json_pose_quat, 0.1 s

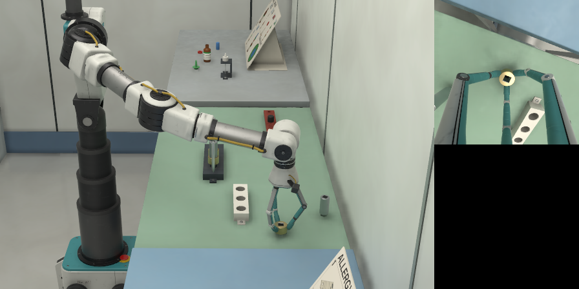R 635 -506 28, 0 0 -100, -98 21 0, 32, tips 0 -21 199, 20 12 199, -20 12 199. Base. Camera 444 -2167 1109, 0 90 -44, 100 0 0
{"arm": {"position": [0.635, -0.506, 0.028], "rotation": [0.001, -0.629, 0.777, 0.002], "gripper": 0.032, "thumb": [0.000, -0.021, 0.199], "index": [0.020, 0.012, 0.199], "middle": [-0.020, 0.012, 0.199]}, "base": [0.000, 0.000, 0.000]}

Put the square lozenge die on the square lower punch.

{"arm": {"position": [0.623, -0.474, 0.060], "rotation": [0.001, -0.630, 0.777, 0.002], "gripper": 0.017, "thumb": [0.000, -0.005, 0.194], "index": [0.000, -0.001, 0.191], "middle": [0.000, 0.000, 0.191]}}
